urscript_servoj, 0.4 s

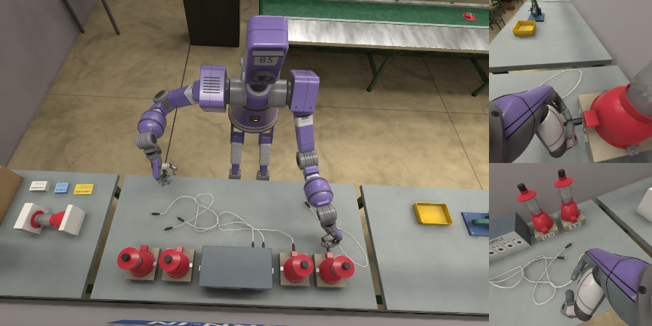R joints -11 52 40 119 77 -80 56, 341 -370 172, -2 70 -72, 74 -47 -48, 11, tips 17 28 106, 17 66 108, 6 43 74, -10 40 66. L joints 51 12 5 73 -9 -81 103, 611 358 52, 52 -26 -81, 12 -92 37, 0, tips 17 -36 106, 18 -57 109, 6 -45 63, -10 -43 57. Torso joints 477. Base. Camera 833 -55 1254, -48 1 -88, -3 100 3
servoj([-0.1865, 0.9138, 0.6895, 2.0789, 1.3499, -1.3957, 0.9744]) # right
rq_move(225) # right
set_thumb([0.017, 0.028, 0.106]) # right
set_index([0.017, 0.066, 0.108]) # right
set_middle([0.006, 0.043, 0.074]) # right
set_ring([-0.010, 0.040, 0.066]) # right
servoj([0.8821, 0.2156, 0.0861, 1.2706, -0.1545, -1.4075, 1.7912]) # left
rq_move(255) # left
set_thumb([0.017, -0.036, 0.106]) # left
set_index([0.018, -0.057, 0.109]) # left
set_middle([0.006, -0.045, 0.063]) # left
set_ring([-0.010, -0.043, 0.057]) # left
set_torso([0.477])
set_base([0.000, 0.000, 0.0000])

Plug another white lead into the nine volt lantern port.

servoj([-0.1841, 0.9161, 0.6839, 2.0763, 1.3486, -1.3938, 0.9754]) # right
rq_move(224) # right
set_index([0.017, 0.065, 0.108]) # right
set_ring([-0.010, 0.040, 0.065]) # right
servoj([0.9483, 0.2223, 0.0334, 1.1729, -0.1759, -1.4180, 1.8814]) # left
set_thumb([0.022, -0.062, 0.086]) # left
set_index([0.025, -0.030, 0.085]) # left
